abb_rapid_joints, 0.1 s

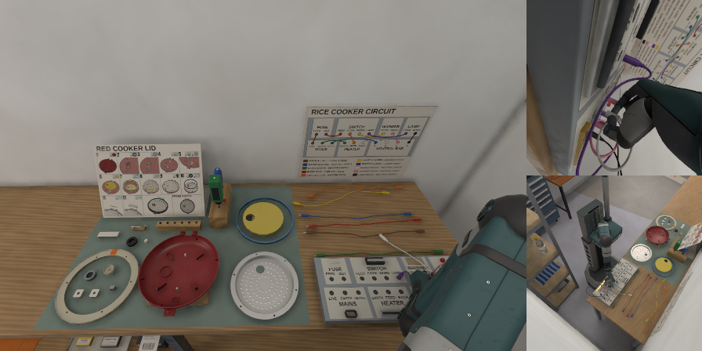R joints 39 53 138 -84 -76, 410 -322 54, 19 -91 -38, 98 20 0, 0, tips 18 36 107, 19 55 109, 6 45 63. Torso joints 645. Base. Camera 24 182 805, 74 8 -66, 10 -99 0
MoveAbsJ [39.1,53.2,138.4,-84.0,-76.3], vmax, fine, tool0;
g_MoveTo 0.0;
Set_thumb [18.4,35.6,106.8];
Set_index [18.5,55.4,108.7];
Set_middle [6.3,45.2,63.2];
Set_torso [645.4];
Set_base [0.0,0.0,0.0];

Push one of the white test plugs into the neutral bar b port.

MoveAbsJ [39.0,53.5,138.6,-84.5,-76.3], vmax, fine, tool0;
g_MoveTo 0.4;
Set_thumb [20.9,55.7,93.5];
Set_index [23.3,36.1,94.3];
Set_middle [6.3,45.2,63.1];
Set_base [-0.1,0.0,0.0];
